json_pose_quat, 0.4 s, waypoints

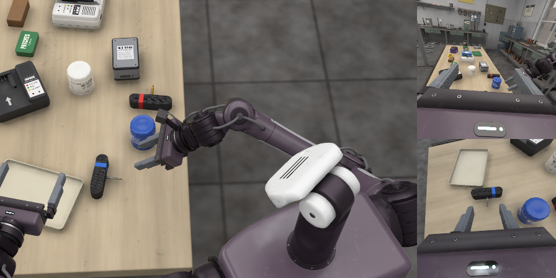R 563 116 142, 38 64 -67, 86 -51 0, 50. L 472 378 363, 80 -59 -7, -59 -80 4, 110. Camera -302 397 1572, 49 -26 -83, -42 -91 4
{"right": {"position": [0.563, 0.116, 0.142], "rotation": [0.203, -0.794, -0.451, -0.352], "gripper": 0.050}, "left": {"position": [0.472, 0.378, 0.363], "rotation": [0.228, 0.699, -0.215, 0.643], "gripper": 0.110}}

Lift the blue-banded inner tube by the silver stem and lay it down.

{"done": true}
